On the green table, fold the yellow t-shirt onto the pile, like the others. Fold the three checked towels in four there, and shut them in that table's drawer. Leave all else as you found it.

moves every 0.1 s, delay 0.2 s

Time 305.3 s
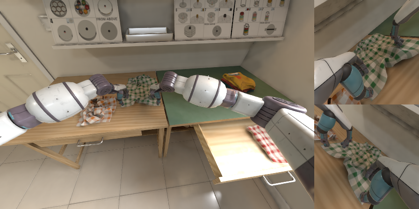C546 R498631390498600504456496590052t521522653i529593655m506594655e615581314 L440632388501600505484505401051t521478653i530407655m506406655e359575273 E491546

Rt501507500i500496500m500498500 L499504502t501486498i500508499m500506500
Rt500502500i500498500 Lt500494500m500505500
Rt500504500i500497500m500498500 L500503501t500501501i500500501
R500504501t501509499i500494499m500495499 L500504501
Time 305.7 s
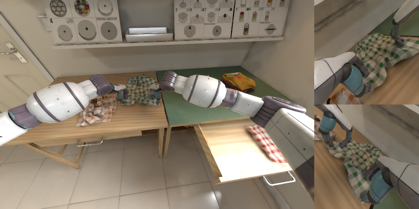C546 R498631390498600504456496590046t521525653i529590654m506591654e615581314 L440632388501600504484505401025t522460650i530418653m506412653e359575273 E491546

Rt501513498i500492499m500495499 L500505501t499504502i500499501m500502501
Rt501511498 Lt499505502
R500504501t500504500m500497500
R500504501t500499501i500500501 Li500501500m500501500
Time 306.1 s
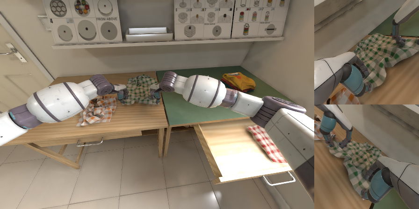C546 R498631391498600504456495590030t522534652i529583654m506586654e615581314 L440632389501600505484505401023t522460651i530418654m506415654e359575273 E491546

Rt499496502i500501501 L499506500m500501500
R500505500
Rm500498501
hold
R500505501t499495501i500501500m500500501 Lt500507501i500498500m500499500
Ri500502500m500502500 L499505501
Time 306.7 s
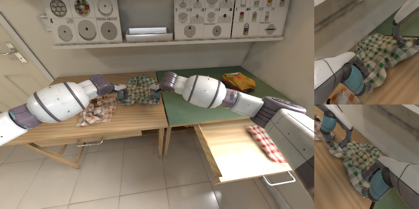C546 R498631391498600505456495590026t522537652i529583654m506583654e615582314 L440632389501600505484505401022t522461652i530419654m506417654e359575273 E491546

R499505502t499494501i500503500m500503500 Lt500509501i500496500m500497500
Rt499493501 L500505501t499509502
Rt499493501 Lt499510502
Rt500497501i500499500m500499500 Lt499506502i500501500m500501500
